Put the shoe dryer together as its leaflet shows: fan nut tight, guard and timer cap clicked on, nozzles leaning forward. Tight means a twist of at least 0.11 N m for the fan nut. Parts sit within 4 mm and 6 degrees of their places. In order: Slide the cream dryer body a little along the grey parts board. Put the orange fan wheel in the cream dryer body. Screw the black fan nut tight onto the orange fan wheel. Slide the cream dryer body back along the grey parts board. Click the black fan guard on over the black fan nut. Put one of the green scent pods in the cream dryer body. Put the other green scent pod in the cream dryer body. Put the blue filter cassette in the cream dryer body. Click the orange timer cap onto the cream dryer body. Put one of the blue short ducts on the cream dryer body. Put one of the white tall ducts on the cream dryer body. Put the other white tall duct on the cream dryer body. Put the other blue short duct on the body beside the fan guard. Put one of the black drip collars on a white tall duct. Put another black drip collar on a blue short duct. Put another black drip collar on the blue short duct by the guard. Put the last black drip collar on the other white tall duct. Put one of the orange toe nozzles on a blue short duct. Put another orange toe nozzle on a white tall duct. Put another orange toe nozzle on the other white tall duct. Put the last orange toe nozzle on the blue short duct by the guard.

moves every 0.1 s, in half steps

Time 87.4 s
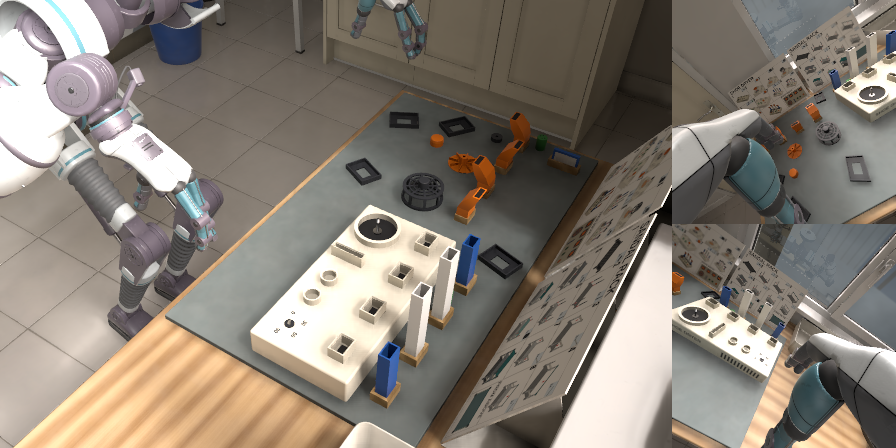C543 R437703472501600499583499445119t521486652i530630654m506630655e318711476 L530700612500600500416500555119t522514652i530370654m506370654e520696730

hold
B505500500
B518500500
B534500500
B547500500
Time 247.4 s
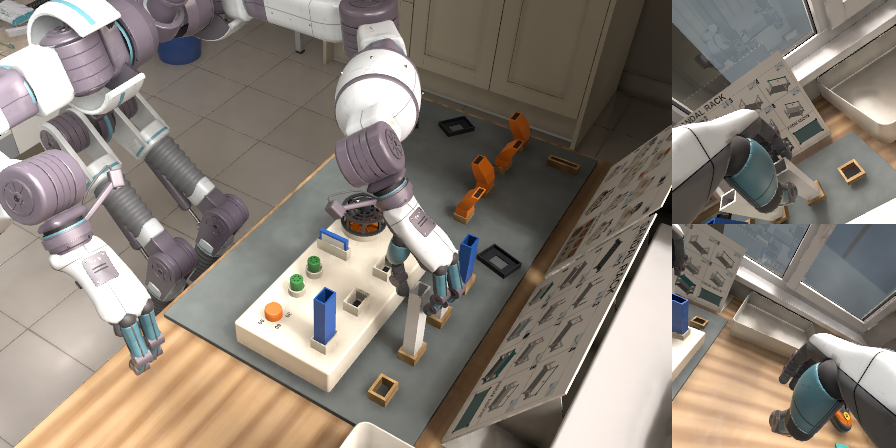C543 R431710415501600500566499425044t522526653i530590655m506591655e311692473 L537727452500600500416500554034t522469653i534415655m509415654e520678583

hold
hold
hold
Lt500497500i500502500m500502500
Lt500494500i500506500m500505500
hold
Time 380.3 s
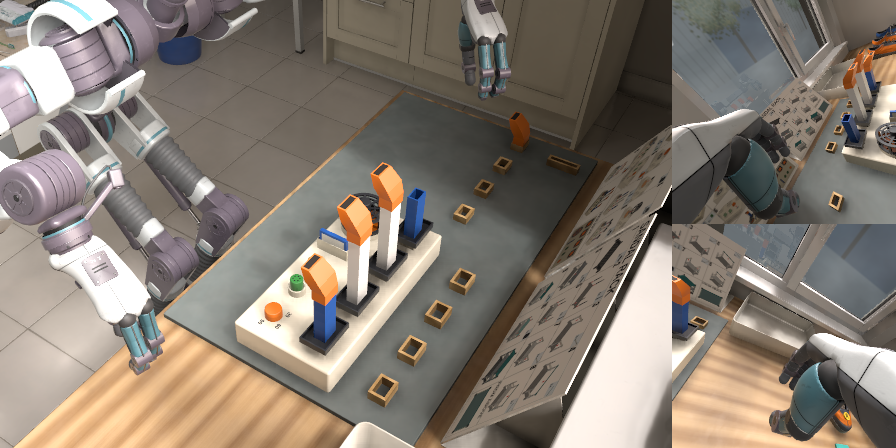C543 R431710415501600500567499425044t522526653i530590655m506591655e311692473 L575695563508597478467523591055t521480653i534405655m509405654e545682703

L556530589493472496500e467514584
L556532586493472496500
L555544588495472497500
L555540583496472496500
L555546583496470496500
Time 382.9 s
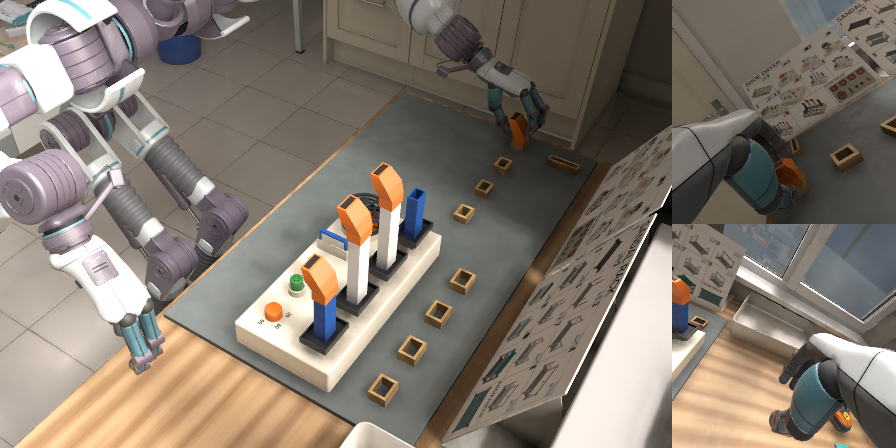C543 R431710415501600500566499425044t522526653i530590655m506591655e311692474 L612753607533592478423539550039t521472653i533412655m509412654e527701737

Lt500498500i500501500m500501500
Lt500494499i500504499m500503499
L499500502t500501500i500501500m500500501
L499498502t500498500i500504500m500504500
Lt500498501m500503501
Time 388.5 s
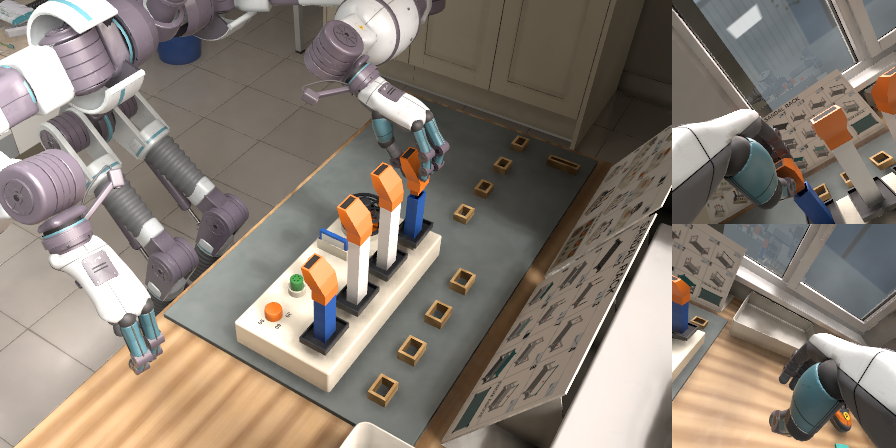C543 R431710415501600500566499425044t522526653i530590655m506591655e311692473 L539707509531593480421537549019t522462652i534422654m509422654e549682638

L500510500
L499512502
L500516500
L500520500
L500520500
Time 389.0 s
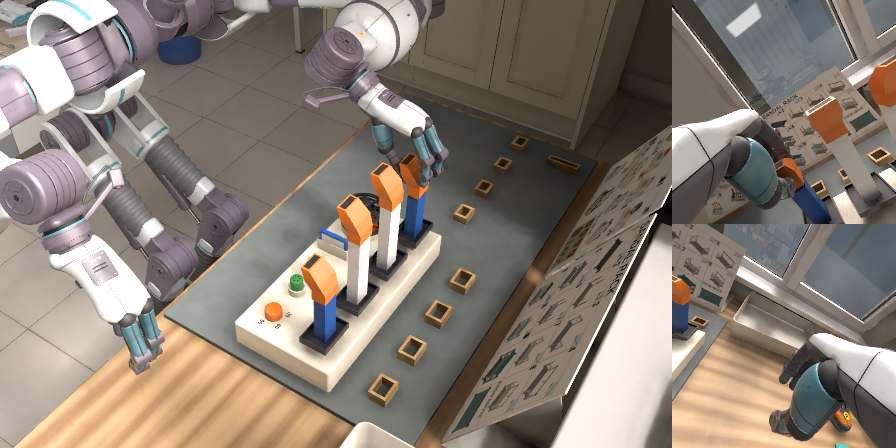C543 R431710415501600500566499425044t522526653i530590655m506591655e311692473 L539711509531593480421537549019t522462652i534422654m509422654e549684638

L500516500
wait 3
Lt501486496i498508498m499507497
L500504500t500495499i499503499m500503499
Lt500501500i500499500m500499500
hold
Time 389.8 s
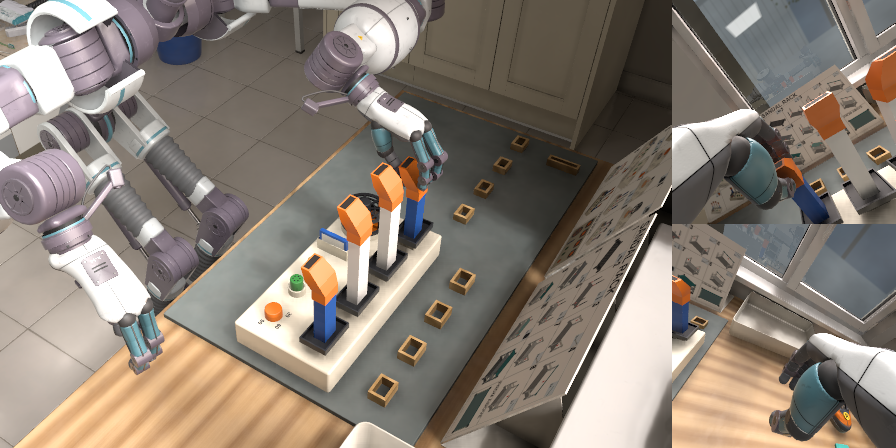C543 R431710415501600500566499425044t522526653i530590655m506591655e311692473 L539712510531593480421537549020t522462653i534422654m509421654e550686638

Lt500501500m500499500
L503502499t500501500i500499500
Lt500503500i500497500m500497500
L500498500t500507500i500493500m500492500
Lm500493500
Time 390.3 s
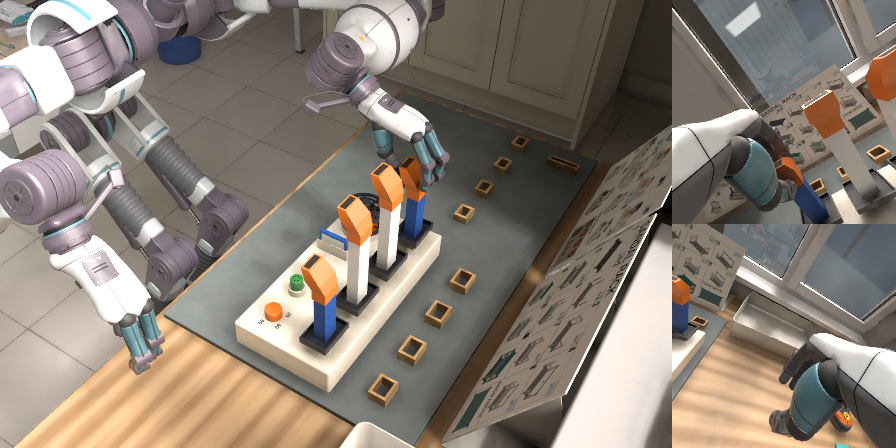C543 R431710415501600500566499425044t522526653i530590655m506591655e311692473 L540713509531593480421537549029t522467653i534417654m509417654e550686638

Lm500496500
L496488503e499484502
L490474506
L483452512
L479438516
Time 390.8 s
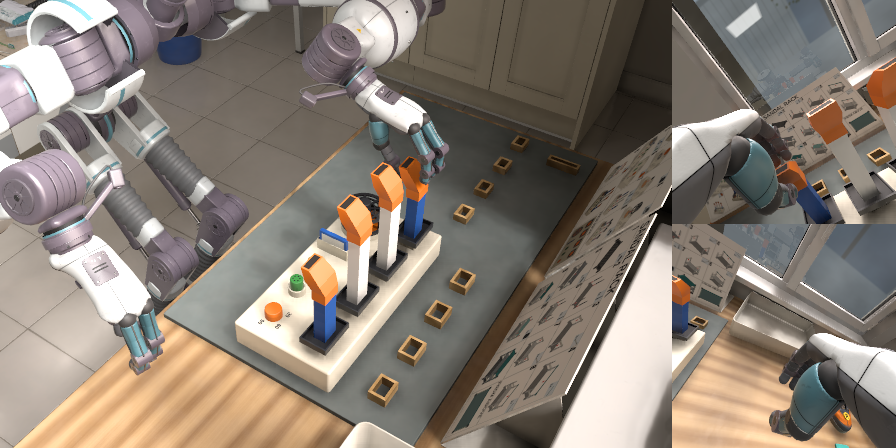C543 R431710415501600500566499425044t522526653i530590655m506591655e311692473 L538707511531593480421537549037t522471653i534413654m509413654e549682639

L486422529503502504500e498456517
L497416546504502506500e500450536
L510430574505502507500
L520450595506502510500
L527466607506504510500e511494604
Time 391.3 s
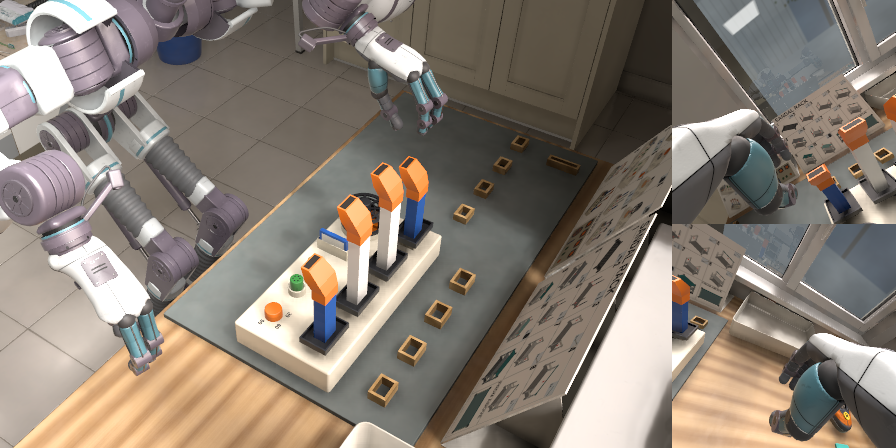C543 R431710415501600500566499425044t522526653i530590655m506591655e311692473 L536691523528594482421533552037t522471653i534413654m509413654e550674651

L528476610506504510500e506498608
L527484612508502511500e500502612
L525490611508502511500e495506609
L524496613506502510500e489510611
L527500612506502510500e486516614
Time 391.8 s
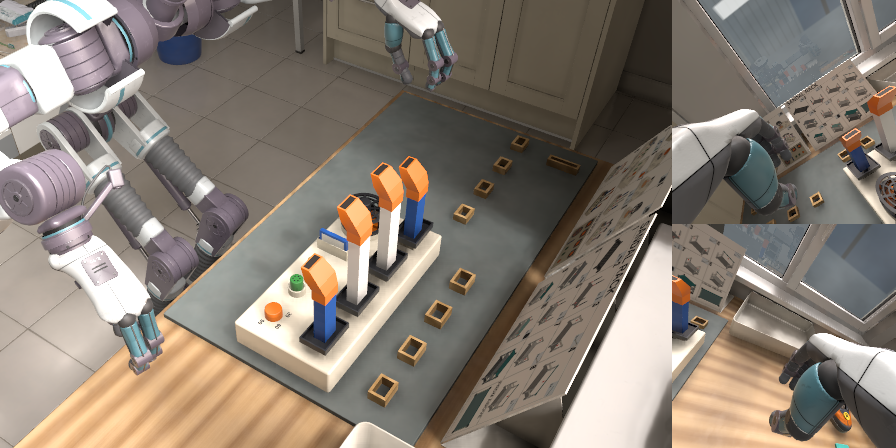C543 R431710415501600500566499425044t522526653i530590655m506591655e311692474 L543686555518597487420523556037t522471653i534413654m509413654e550675680

L527502612506502510500e480516613
L525506611509504509500e474516610
L525512611509504509500e469520612
L526516609506502510500e463522611
L526524609506502510500e456524610
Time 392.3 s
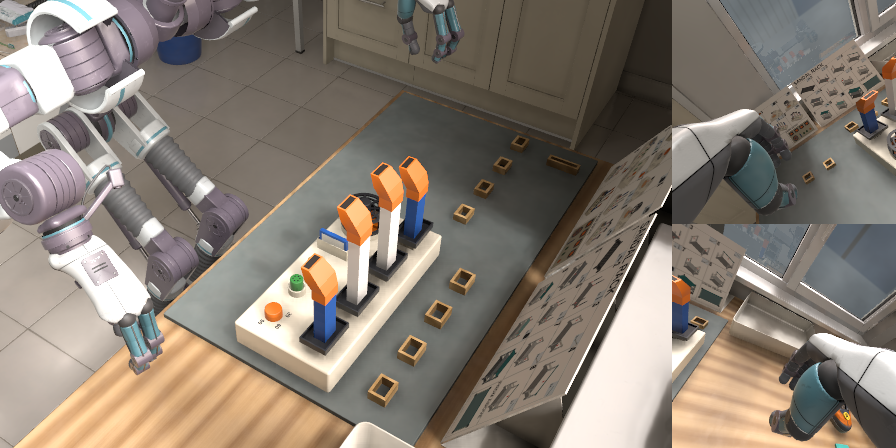C543 R431710415501600500567499425044t522526653i530590655m506591655e311692474 L549688584510599492420513559037t522471653i534413654m509413654e543680710

L524532608507502508500e450524605
L522542603507502508500e446526598
L522550594507502508500e445526593
L519562579507502508500e448522577
L514568561505502507500
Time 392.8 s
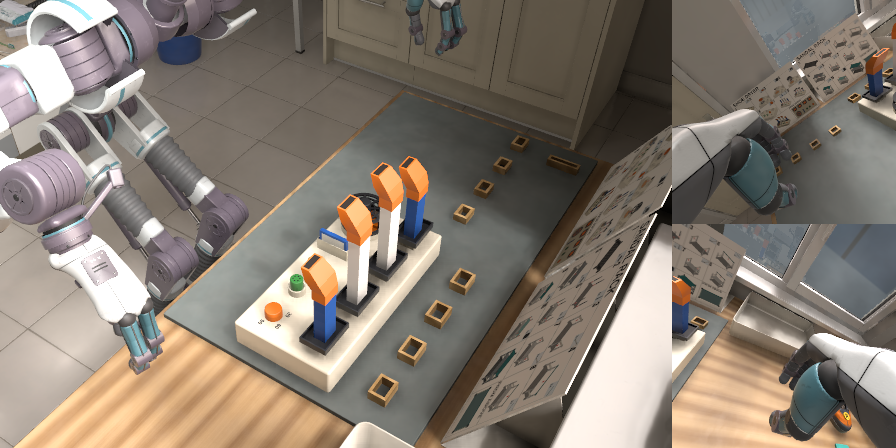C543 R431710415501600500567499425044t522526653i530590655m506591655e311692474 L555700609504600497421504561037t522471653i534413654m509413654e529686735

L509564536504502506500
L505552516503502504500
L502530505
L500512500502500501500
hold
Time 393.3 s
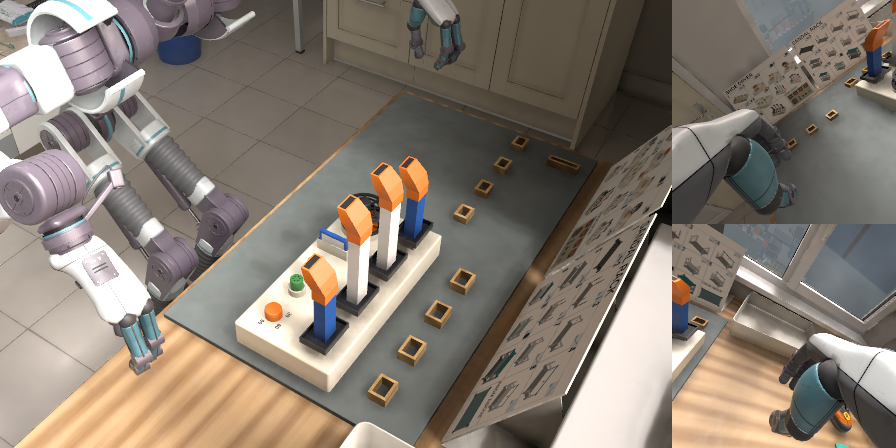C543 R431710415501600500567499425044t522526653i530590655m506591655e311692473 L556711615500600500422501562037t522471653i534413654m509413654e524690742

hold
hold
hold
hold
hold
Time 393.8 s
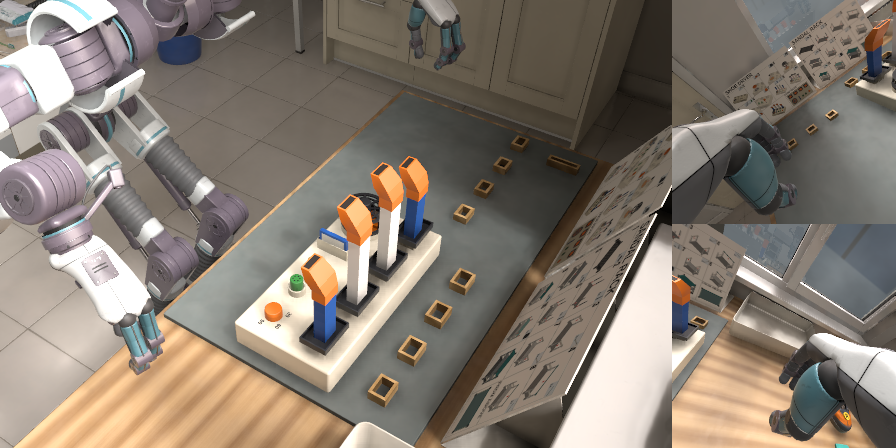C543 R431710415501600500566499425044t522526653i530590655m506591655e311692474 L556711614500600500422500562037t522471653i534413654m509413654e524690741

hold
hold
hold
hold
hold
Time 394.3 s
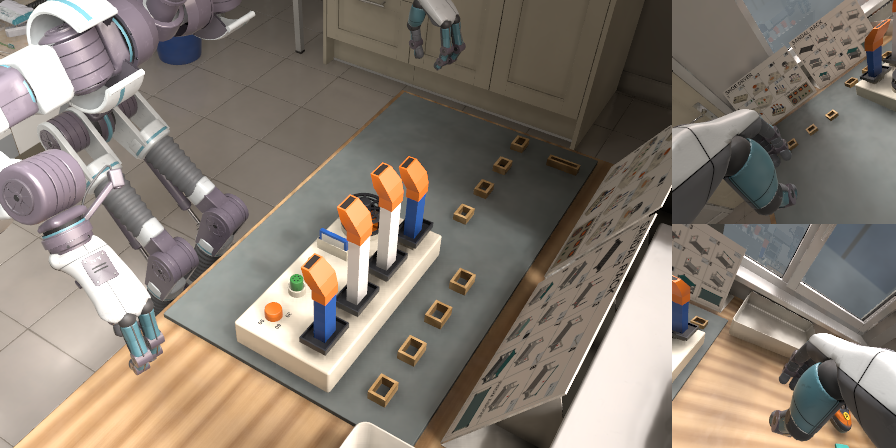C543 R431710415501600500566499425044t522526653i530590655m506591655e311692474 L556711614500600500422500562037t522471653i534413654m509413654e524690741

done
